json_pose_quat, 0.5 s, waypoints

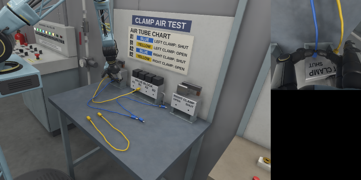R 726 62 75, 34 24 -91, -13 97 21, 9, tips 0 -19 158, 30 102 174, 0 14 160, -30 95 176. Camera -47 -886 577, 66 62 -43, 70 -71 5
{"arm": {"position": [0.726, 0.062, 0.075], "rotation": [0.181, -0.044, 0.976, 0.115], "gripper": 0.009, "thumb": [0.000, -0.019, 0.158], "index": [0.030, 0.102, 0.174], "middle": [0.000, 0.014, 0.160], "ring": [-0.030, 0.095, 0.176]}}

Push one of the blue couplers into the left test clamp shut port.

{"arm": {"position": [0.736, 0.062, 0.075], "rotation": [0.179, -0.058, 0.975, 0.117], "gripper": 0.000, "thumb": [0.000, -0.002, 0.147], "index": [0.030, 0.107, 0.171], "middle": [0.000, -0.013, 0.141]}}
